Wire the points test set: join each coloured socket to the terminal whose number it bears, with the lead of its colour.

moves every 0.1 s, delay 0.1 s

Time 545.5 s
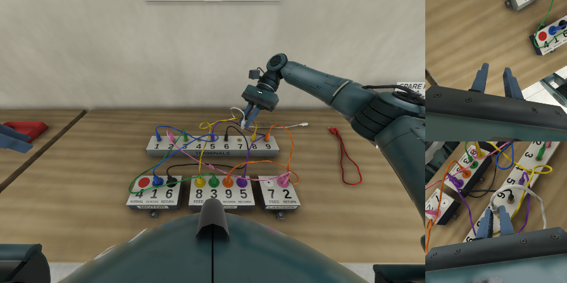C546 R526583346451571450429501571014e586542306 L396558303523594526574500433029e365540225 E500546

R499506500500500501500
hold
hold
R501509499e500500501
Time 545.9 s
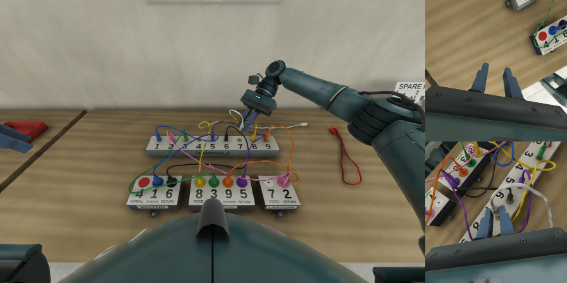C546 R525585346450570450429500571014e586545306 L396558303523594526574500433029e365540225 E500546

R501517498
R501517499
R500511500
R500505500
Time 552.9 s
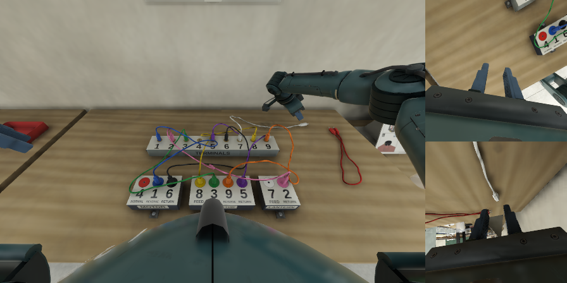C546 R598596379570571512483500599030e585532306 L396558303523594526574500433029e365540225 E500546

R534524506500498500500e510520497
R522521504
R510516502500499499500
R502513501
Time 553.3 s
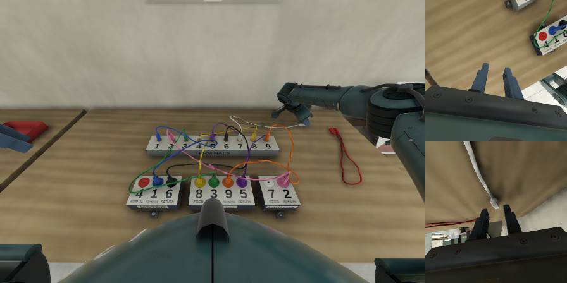C546 R608604381569571513482500598030e588538305 L396558303523594526574500433029e365540225 E500546

R500510501
R500505500
hold
hold
R500502501
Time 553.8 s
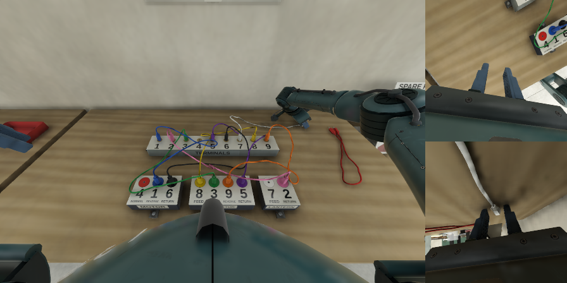C546 R608607381570570513481501598030e587540306 L396558303523594526574500433029e365540225 E500546

R499502501500500501470
hold
hold
hold
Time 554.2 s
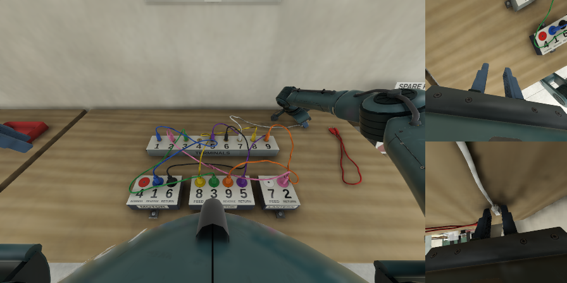C546 R608607381570570512482501598016e586540306 L396558303523594526574500433029e365540225 E500546

R500501501
hold
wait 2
R496491499
R491480497
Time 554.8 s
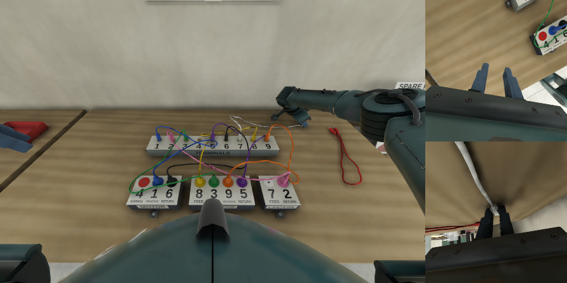C546 R608607381570571513481501598014e587540306 L396558303523594526574500433029e365540225 E500546

R486468494495499503500
R483464490489497507500
R480465487486497509500
R479468484485496510500
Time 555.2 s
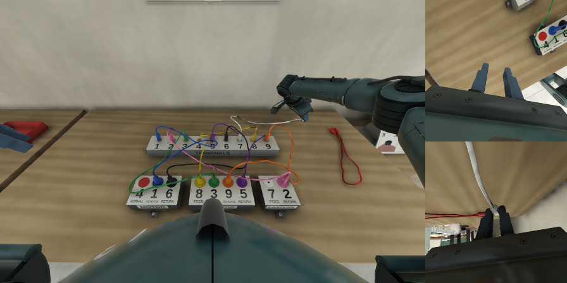C546 R602594378565576508478509597014e589531304 L396558303523594526574500433029e365540225 E500546

R478470481485496511500e500480498
R478472479485496512500
R477475477486496512500
R476478475486495512500
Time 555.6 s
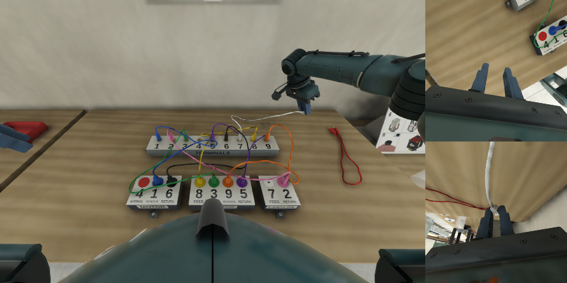C546 R593582370552585493470525592014e590524303 L396558303523594526574500433029e365540225 E500546

R476480473486495512500
R476482471487495513500
R475485470488495513500e509490493
R475487470488495514500e507486492
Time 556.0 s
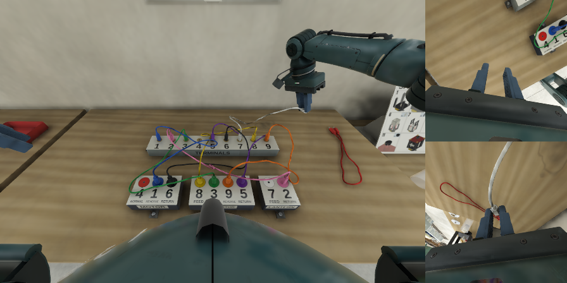C546 R582573358537591480458535584014e594520300 L396558303523594526574500433029e365540225 E500546

R475489469488495514500e506484491
R475491468489495515500e509489491
R475493467489495515500e511494491
R475495467490495515500e511493490
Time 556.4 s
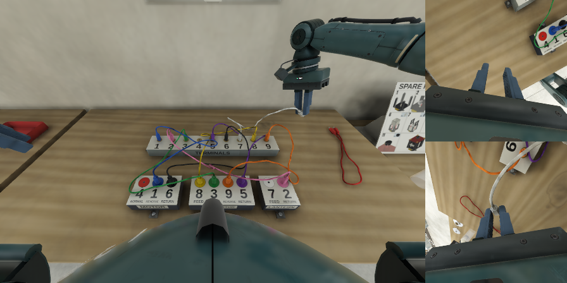C546 R573569347522592469446538575014e596515297 L396558303523594526574500433029e365540225 E500546

R474497467491494516500e512496490
R475499467491495516500e514502491
R476502466491495517500e516508491
R476504466492495517500
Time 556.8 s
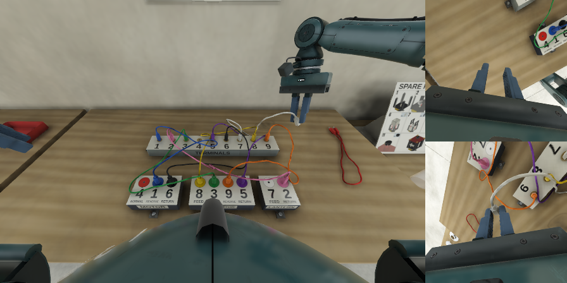C546 R563568333505590457432534565014e601514293 L396558303523594526574500433029e365540225 E500546

R476506466493495517500
R476508467493496517500
R477513468494496517500
R478517470494496518500
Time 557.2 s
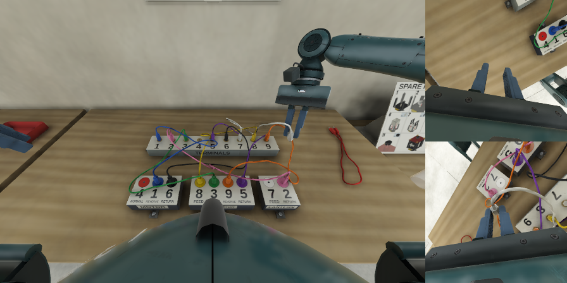C546 R553570318487584447421523556014e608519289 L396558303523594526574500433029e365540225 E500546

R481522472495497518500
R484527476496497517500
R489527484497498513500
R494524492498499508500
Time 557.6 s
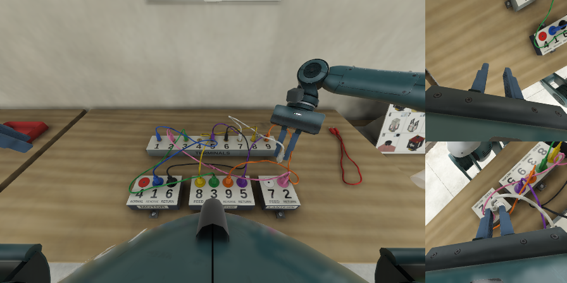C546 R544579306469574440414506551014e614529286 L396558303523594526574500433029e365540225 E500546

R498515498
hold
R500500500
hold
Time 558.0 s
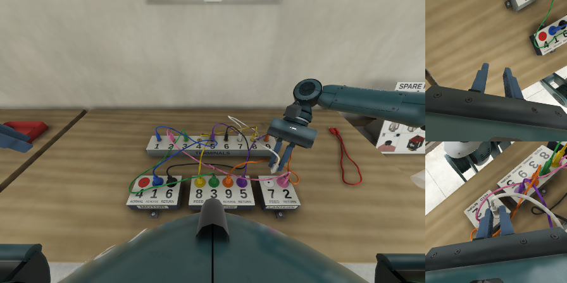C546 R543586304465571438413500550014e615533286 L396558303523594526574500433029e365540225 E500546

R500501500
R499510499
R499519497e498503502
R499517496e499503501 Le500499498
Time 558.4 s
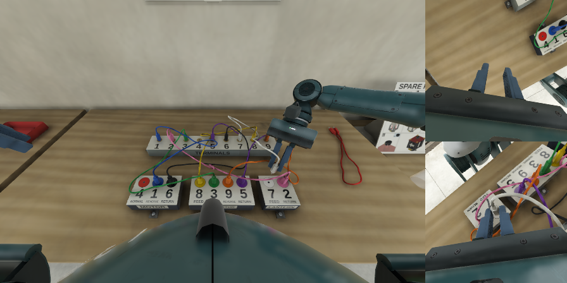C546 R543587304465571439413500550014e615534286 L396558303523594526574500433029e365540225 E500546

R499509497
R499503495
R499501494
R498499495
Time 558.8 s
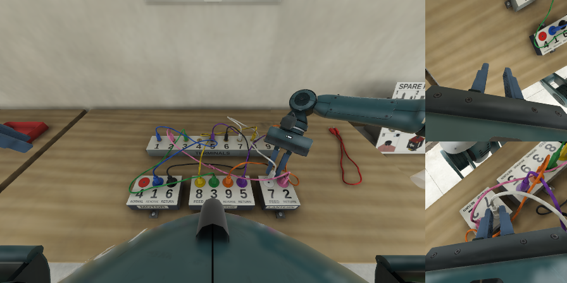C546 R542592302465571438413500550014e615535285 L396558303523594526574500433029e365540225 E500546

R499499496
hold
R500500499
hold
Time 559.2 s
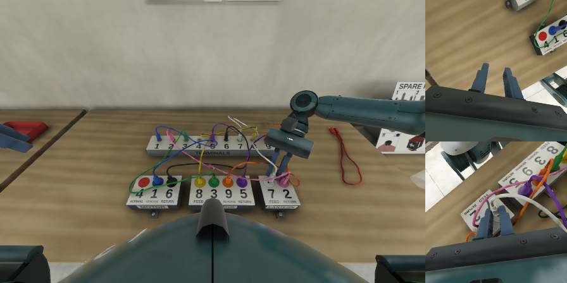C546 R542592300465571439413500550014e616535285 L396558303523594526574500433029e365540225 E500546

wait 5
R500501500
R500502500
R500504500
R500506500
R500509501
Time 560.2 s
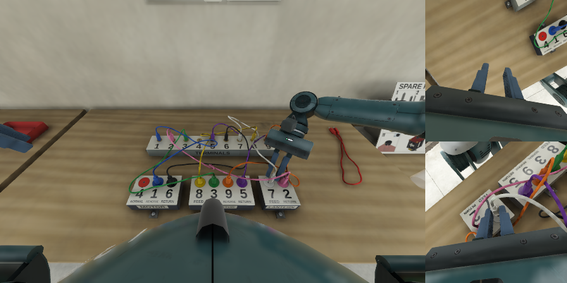C546 R542593300465571438413500550014e616535285 L396558303523594526574500433029e365540225 E500546

R500511501
R500512500
hold
R500512500
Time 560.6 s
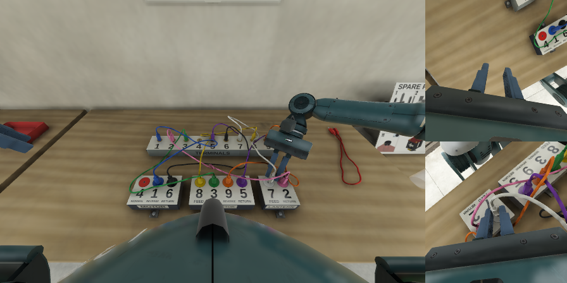C546 R542593301464569437413500550014e615536286 L396558303523594526574500433029e365540225 E500546

hold
R500511500
R500506500
R500501500
R500500501
R501501502
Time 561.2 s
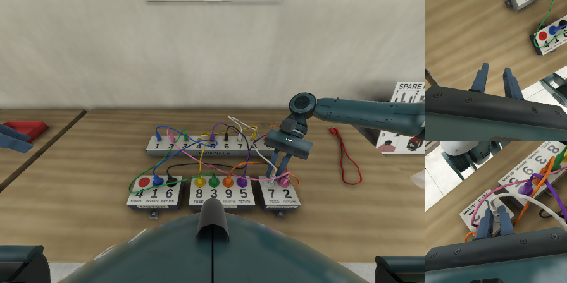C546 R542593300465570438413500550014e616536285 L396558303523594526574500433029e365540225 E500546

R501502502
R501504501
hold
hold
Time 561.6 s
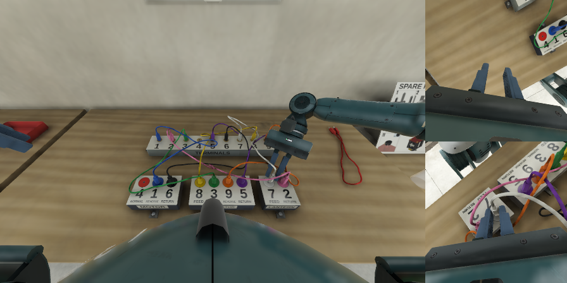C546 R542594301465570438413500550014e616536285 L396558303523594526574500433029e365540225 E500546

hold
R501505500
R501508500
hold
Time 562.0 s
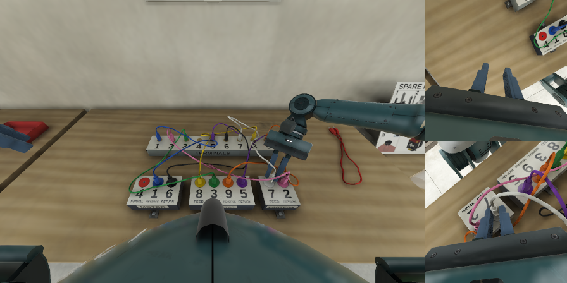C546 R542595301464570438413500550014e615537285 L396558303523594526574500433029e365540225 E500546

hold
hold
R501507500
R501511500
R501514500e498501502
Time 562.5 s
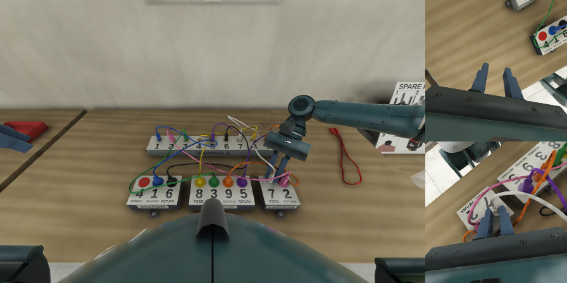C546 R542595301464570438413500550014e615537286 L396558303523594526574500433029e365540225 E500546

R501515500
R501512500
hold
hold
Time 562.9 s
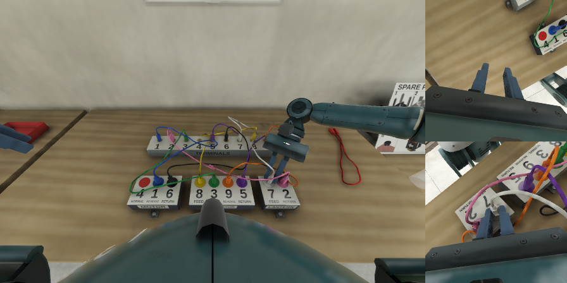C546 R542597301464569437413500550014e615538286 L396559303523594526574500433029e366540225 E500546

R501506500
R501500500
R500499500
hold
hold
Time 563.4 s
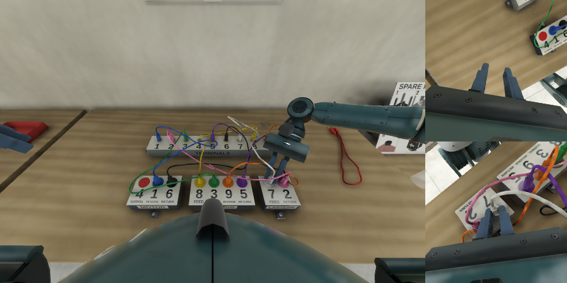C546 R542596301464570438413500550014e615537286 L396558303523594526574500433029e365540225 E500546

hold
R501499500500500500516
hold
hold
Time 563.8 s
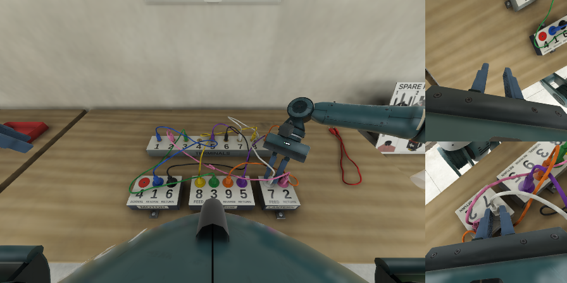C546 R542596301465570438413500550024e615537285 L396558303523594526574500433029e365540225 E500546

hold
R500499501
R503491505
R508481510501500499500
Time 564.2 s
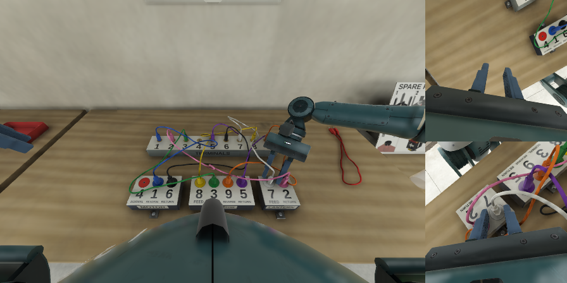C546 R543595302465570438413500550030e615537285 L396558303523594526574500433029e365540225 E500546

R516471517507499498500
R524467522513499496500e508479488
R530467524517499495500
R533472524518499495500
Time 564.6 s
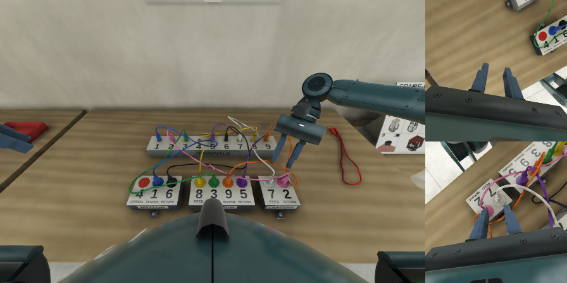C546 R552582310469581450413497549030e618529281 L396558303523594526574500433029e365540225 E500546

R536476525519499494500
R539480525519498494500
R541483525518498494500
R542486525518498493500e509493482
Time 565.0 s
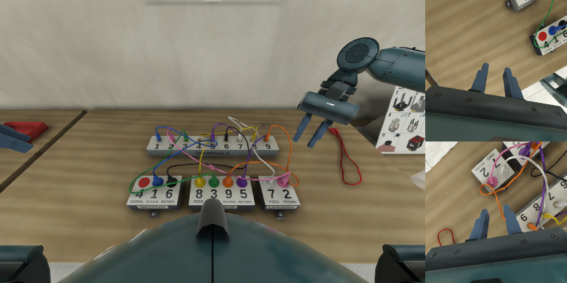C546 R568573321477594474411490545030e623526273 L396558303523594526574500433029e365540225 E500546

R542489525518499493500
R543491524519499493500
R544494524518498492500
R545496524518498492500
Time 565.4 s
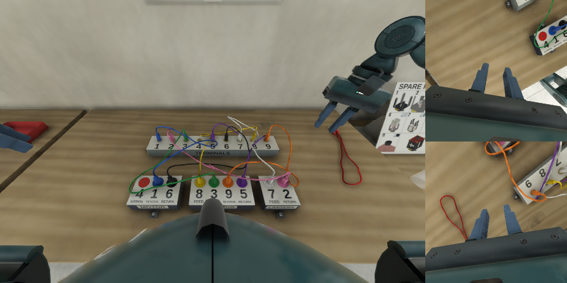C546 R586569332487599499409488540030e627526266 L396558303523594526574500433029e365540225 E500546

R544499524518498492500
R545502523518499492500
R545505522518499491500
R545507522518499491500
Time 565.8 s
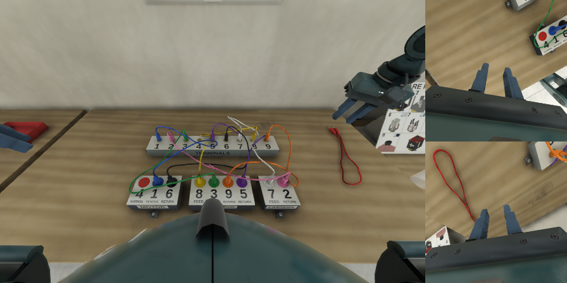C546 R605569341498597524407489535030e630530258 L396558303523594526574500433029e365540225 E500546

R544510522518498491500
R543514521518499491500
R541520520517499490500
R539525518517499490500
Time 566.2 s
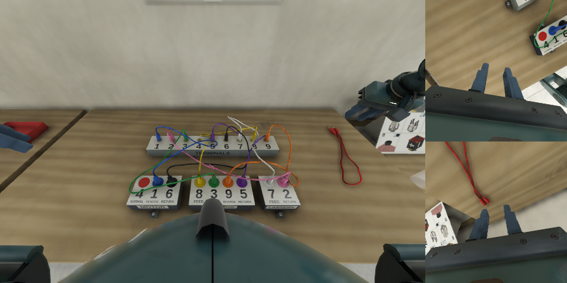C546 R623575350509587548405494530030e633535250 L396558303523594526574500433029e365540225 E500546

R534532516517499490500
R528537513517500491500
R516535508512500493500
R507528503507500496500
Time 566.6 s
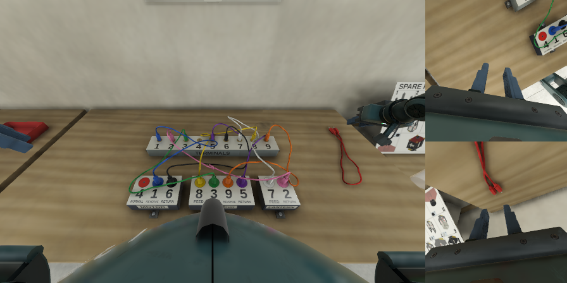C546 R635589356519573566404500528030e634538245 L396558303523594526574500433029e365540225 E500546

R501516501
R500507500501500500500
hold
hold
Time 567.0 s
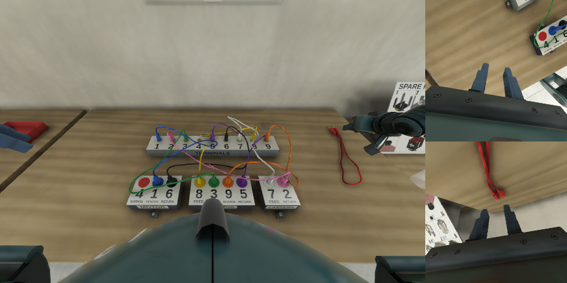C546 R635593356520571568404500528030e634539245 L396558303523594526574500433029e365540225 E500546

R500506515500499500486e497496516 Le499500500
R499512530500498500500e493496532
R498515538500497500500e489497540
R499515537500498500500e488499539
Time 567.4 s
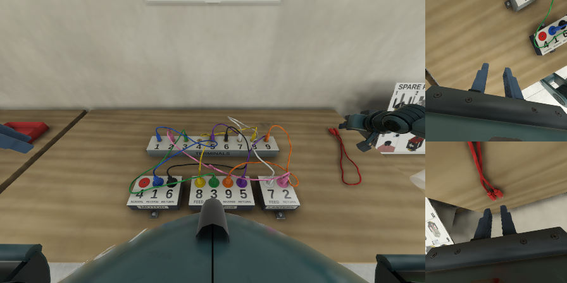C546 R635597364518571568403500526016e633538252 L396559303523594526574500433029e365540225 E500546

R499513537501498500500e486500539
R499515534501498500500
R499517521500498500500
R500517508
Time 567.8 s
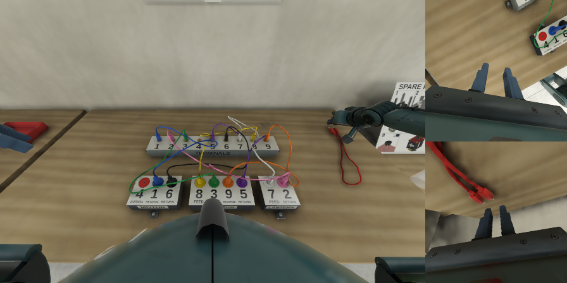C546 R634603378516571569403500523016e627538268 L396558303523594526574500433029e365540225 E500546

R500514500
R500511499
hold
R500502500
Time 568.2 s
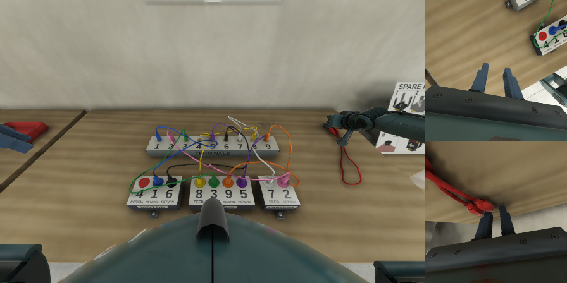C546 R634608379516570569403500522016e625540271 L396558303523594526574500433029e365540225 E500546

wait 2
R501501500500500500513
R502499499500500500521
R504499498
R505499498
